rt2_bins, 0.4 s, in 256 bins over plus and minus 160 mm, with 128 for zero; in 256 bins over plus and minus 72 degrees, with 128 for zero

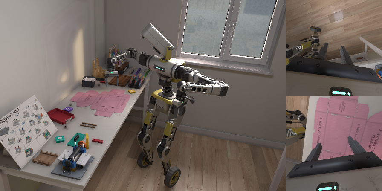R 255 -404 157, 18 28 -94, 84 -55 0, 85. L 331 370 229, 0 -2 -100, 100 0 0, 40. Base. Camera 1578 1172 1072, -67 -60 -44, -69 72 6

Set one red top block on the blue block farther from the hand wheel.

0 90 66 119 122 132 120 59 128 128 128 128 128 128 162 128 128 128
